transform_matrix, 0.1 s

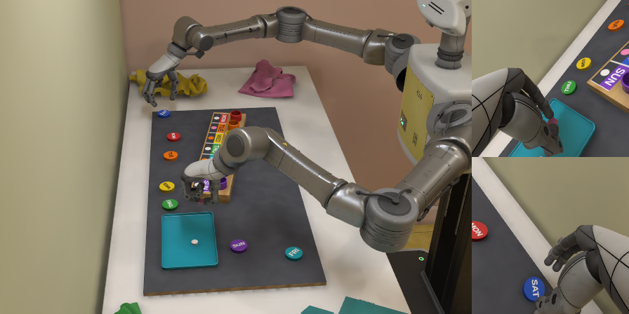R 829 -318 71, 0 0 -100, 91 42 0, 49, tips 13 18 134, 25 83 135, 7 83 135, -11 43 71. L 728 260 86, 5 -2 -100, -91 42 -6, 3, tips 17 -36 122, 19 -62 124, 7 -48 72, -11 -44 64. Base. Camera 748 1506 1015, -7 -84 -54, -100 8 0
right matrix: -0.418 0.908 -0.003 0.829 0.908 0.418 0.003 -0.318 0.004 -0.002 -1.000 0.071; gripper: 0.049; thumb: 0.013 0.018 0.134; index: 0.025 0.083 0.135; middle: 0.007 0.083 0.135; ring: -0.011 0.043 0.071
left matrix: -0.418 -0.907 0.052 0.728 -0.908 0.418 -0.021 0.260 -0.003 -0.056 -0.998 0.086; gripper: 0.003; thumb: 0.017 -0.036 0.122; index: 0.019 -0.062 0.124; middle: 0.007 -0.048 0.072; ring: -0.011 -0.044 0.064
base: 0.000 0.000 0.000

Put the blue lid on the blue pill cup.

right matrix: -0.417 0.909 -0.002 0.829 0.909 0.417 0.003 -0.317 0.003 -0.001 -1.000 0.070
left matrix: -0.426 -0.903 0.052 0.715 -0.905 0.426 -0.022 0.202 -0.002 -0.056 -0.998 0.085; gripper: 0.000; thumb: 0.017 -0.040 0.121; index: 0.019 -0.060 0.122; middle: 0.007 -0.047 0.072; ring: -0.011 -0.045 0.064
